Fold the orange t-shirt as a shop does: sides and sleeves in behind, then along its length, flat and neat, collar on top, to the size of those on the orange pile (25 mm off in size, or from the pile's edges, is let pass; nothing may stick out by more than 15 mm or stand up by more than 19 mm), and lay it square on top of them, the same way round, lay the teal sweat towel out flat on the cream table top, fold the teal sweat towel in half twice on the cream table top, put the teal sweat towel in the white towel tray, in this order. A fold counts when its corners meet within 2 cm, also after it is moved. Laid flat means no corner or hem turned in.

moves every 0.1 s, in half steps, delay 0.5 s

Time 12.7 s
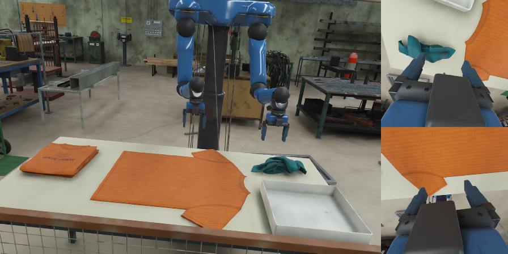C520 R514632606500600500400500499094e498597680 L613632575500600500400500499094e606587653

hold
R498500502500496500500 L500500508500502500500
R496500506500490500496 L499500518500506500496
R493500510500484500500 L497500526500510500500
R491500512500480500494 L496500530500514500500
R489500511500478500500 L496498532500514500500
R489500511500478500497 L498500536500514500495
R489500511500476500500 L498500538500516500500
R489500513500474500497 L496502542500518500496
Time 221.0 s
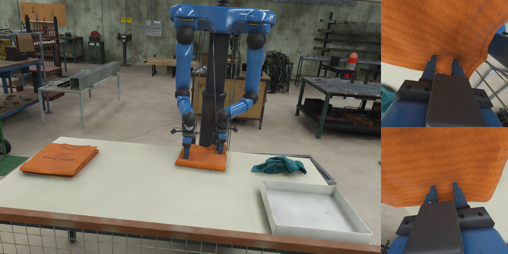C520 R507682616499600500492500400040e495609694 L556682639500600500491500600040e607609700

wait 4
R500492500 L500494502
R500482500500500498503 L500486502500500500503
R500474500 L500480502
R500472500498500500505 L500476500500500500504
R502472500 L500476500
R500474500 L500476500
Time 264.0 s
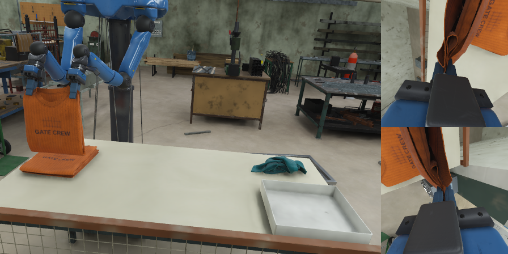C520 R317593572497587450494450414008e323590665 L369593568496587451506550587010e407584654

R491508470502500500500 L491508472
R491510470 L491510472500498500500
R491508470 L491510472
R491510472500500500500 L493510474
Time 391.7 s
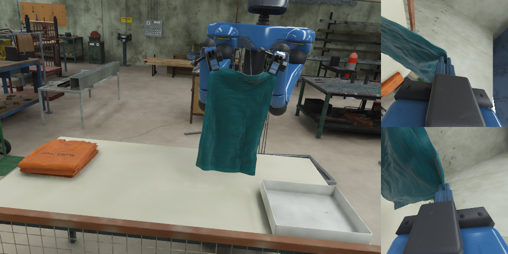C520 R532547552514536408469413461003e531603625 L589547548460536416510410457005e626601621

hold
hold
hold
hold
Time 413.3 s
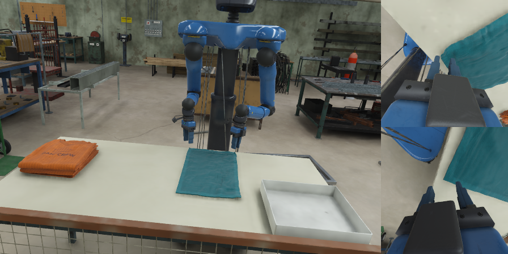C520 R508672648506599488546487412055e514616735 L578673636495600496427494432011e634628695

L500526500
L500522500
L500516500500500500510
L500510500
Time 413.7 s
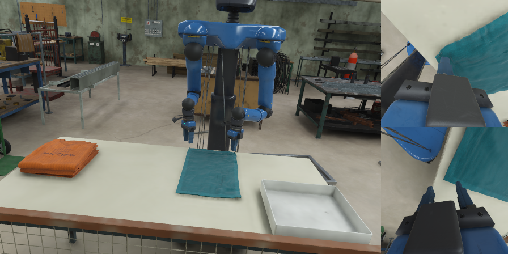C520 R508672648506599488546487412055e514616735 L576678635500600500427500432000e631629692

hold
hold
L502502502500500500509
L504502504
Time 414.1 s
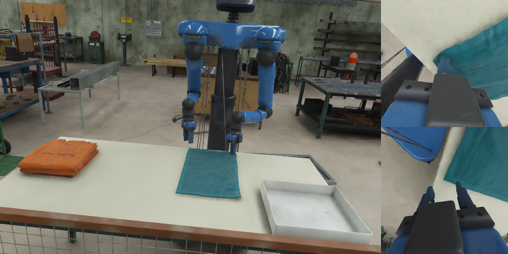C520 R508672649506599488546487412055e514616735 L576683634500600500427500432000e631629692

L506502506500500500509
L508502508
L508502508
L510502508
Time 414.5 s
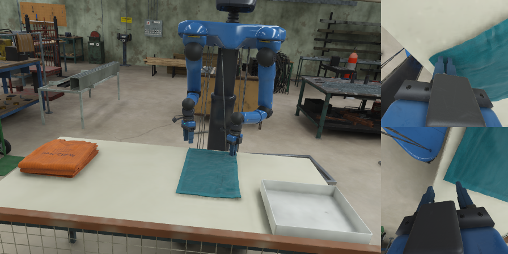C520 R508672649506599488546487412055e514616735 L576683634500600500427500432016e631629692

L510502508
hold
L502504504
hold
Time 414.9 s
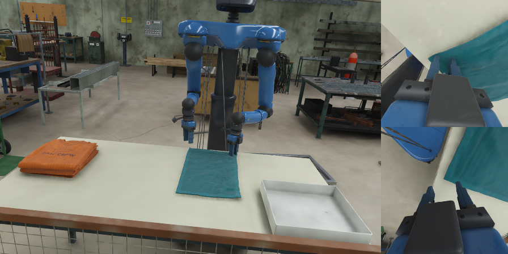C520 R508672649506599488546487412055e514616735 L577683636500600500427500432026e632628694

hold
hold
hold
hold
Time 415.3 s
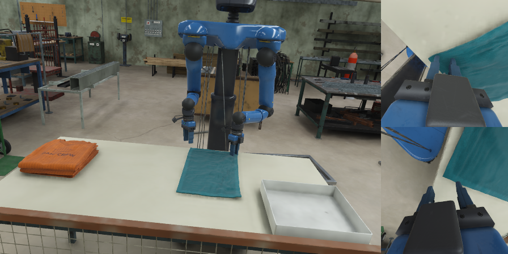C520 R508672649506599488546487412055e514616735 L578684637500600499427499432026e633628695

L502486502
L502470500500500500508
L502456494494502500500
L504450488488504500513
L505454484486506501500
L505464484488504500500
L504480490
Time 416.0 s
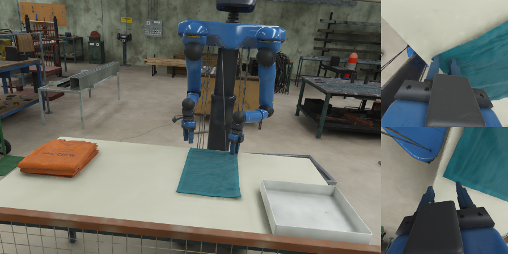C520 R508672648506599488546487412055e514616735 L579681637500600500427500432027e634628695

L502494496
hold
L500500500
hold
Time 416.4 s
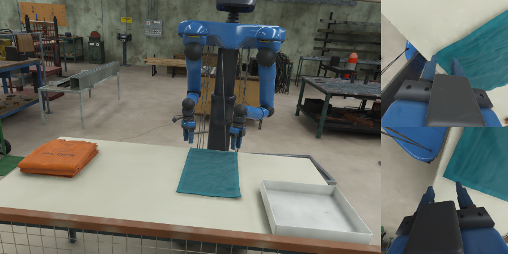C520 R508672649506599488546487412055e514616735 L580671634499600490424493435040e635627696

hold
hold
hold
hold
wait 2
